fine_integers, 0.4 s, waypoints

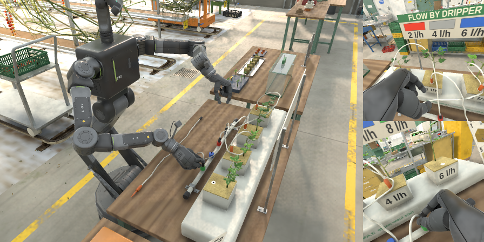R 594 -160 82, 48 63 -61, 77 -63 -4, 0, tips 15 39 126, 17 51 125, 6 44 69, -10 41 61, -21 39 55. L 589 88 263, 24 -40 -88, -85 -52 0, 11, tips 15 -28 125, 15 -65 126, 6 -44 74, -10 -41 66, -21 -39 60. Base. Camera 953 -1012 917, -40 73 -56, 88 47 -1
59389,-16022,8217,-22747,-10519,-10848,0,1492,3881,12597,1669,5078,12533,643,4408,6870,-1000,4071,6124,-2125,3949,5508,58900,8783,26314,24726,-13916,6176,1122,1505,-2834,12452,1534,-6503,12569,645,-4409,7369,-1014,-4056,6595,-2114,-3874,6006,0,0,0

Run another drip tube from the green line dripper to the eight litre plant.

59534,-16058,8566,-22862,-10496,-10693,0,1534,5273,12176,1815,4086,12178,643,4408,6970,-1014,4068,6146,-2125,3949,5608,59087,8723,26231,24730,-13916,6156,1142,1522,-2856,12446,1522,-6501,12550,641,-4404,7373,-1019,-4066,6598,-2076,-3866,6005,7,0,-1
